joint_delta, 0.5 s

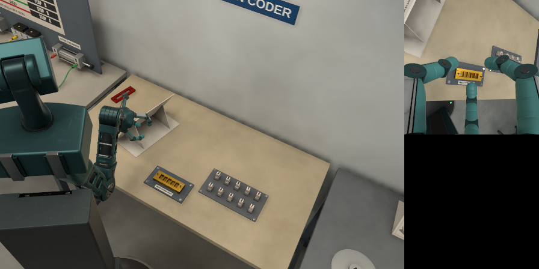R joints 25 11 142 14 -111 110, 419 -198 283, 25 -59 -77, -78 -59 21, 46, tips 0 -31 152, 27 16 152, -27 16 152. Torso joints 808. Base. Camera -526 -262 1343, 64 -12 -76, -11 -99 7

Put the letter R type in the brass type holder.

R500504501501494501501t500500500i501500500m499500500 T473
